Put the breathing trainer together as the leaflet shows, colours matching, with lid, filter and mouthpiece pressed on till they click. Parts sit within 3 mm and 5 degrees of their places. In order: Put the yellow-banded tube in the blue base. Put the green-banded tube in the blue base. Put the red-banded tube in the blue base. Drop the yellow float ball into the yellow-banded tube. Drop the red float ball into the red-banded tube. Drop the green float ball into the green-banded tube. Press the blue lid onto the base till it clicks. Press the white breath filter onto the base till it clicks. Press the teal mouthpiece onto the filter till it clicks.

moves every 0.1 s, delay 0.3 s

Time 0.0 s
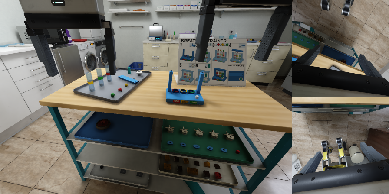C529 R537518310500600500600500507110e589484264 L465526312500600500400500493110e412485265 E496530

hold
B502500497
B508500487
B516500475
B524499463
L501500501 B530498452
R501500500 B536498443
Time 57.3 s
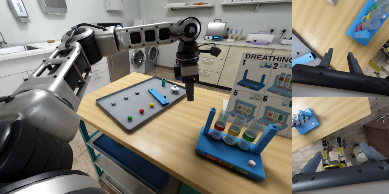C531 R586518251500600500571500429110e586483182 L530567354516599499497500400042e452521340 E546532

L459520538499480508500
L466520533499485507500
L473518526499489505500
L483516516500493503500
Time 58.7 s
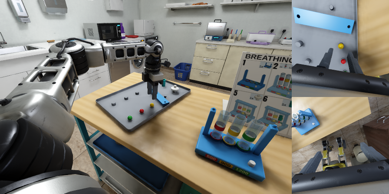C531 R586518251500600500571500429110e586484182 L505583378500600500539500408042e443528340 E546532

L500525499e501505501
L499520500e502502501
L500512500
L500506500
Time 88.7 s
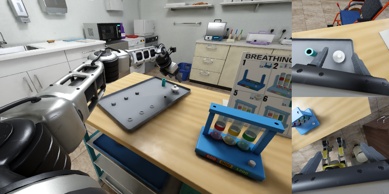C531 R586518251500600500571500429110e586484182 L541577417555577533552500415068e466535343 E546532

L500524498
L500531499
L501530498
L501524499
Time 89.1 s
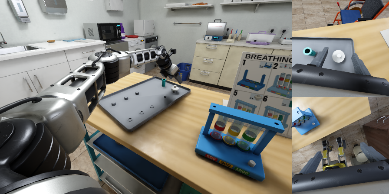C531 R586518251500600500571500429110e586484182 L541584417555577533552500415068e466537343 E546532

L500516500
L500508500
hold
hold
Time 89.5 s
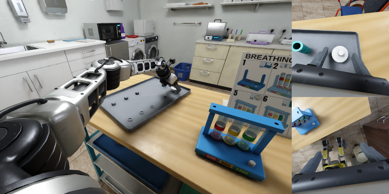C531 R586518251500600500571500429110e586484182 L542593416555577533552500415068e466542343 E546532

L500500500501500500465
hold
L500499500500500500500
hold
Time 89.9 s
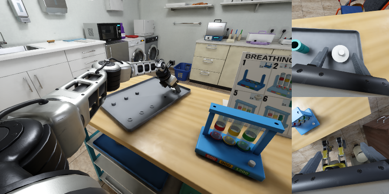C531 R586518251500600500571500429110e586484182 L541594416555577534552501415050e466542343 E546532

hold
hold
L500487500
L500472499
L499457496
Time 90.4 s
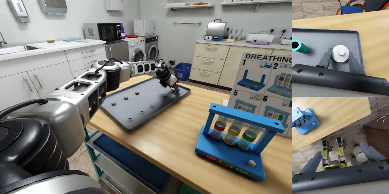C531 R586518251500600500571500429110e586484182 L541593416555577534552500415045e466542343 E546532

L499446492
L499442483e484469497
L499444472
L498451461
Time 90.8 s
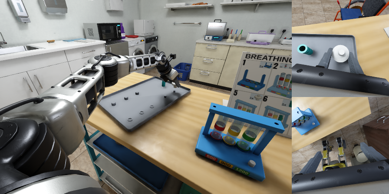C531 R586518251500600500571500429110e586484182 L541575414555577534552501415045e462534343 E546532

L499459452499501500500
L501468445
L502475441
L503482438500501500500
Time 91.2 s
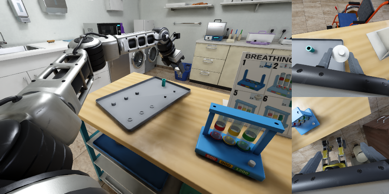C531 R586518251500600500571500429110e586484182 L541553398555576534552501414045e451522340 E546532

L504488436
L506494435e494489495
L508498435499501501500e501487496
L511502435e508486497
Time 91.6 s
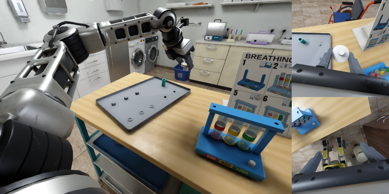C531 R586518251500600500571500429110e586484182 L542544371555576534551501414045e443519338 E546532

L513506436499501500500
L514510437
L516513438
L519517440500501500500e538481495
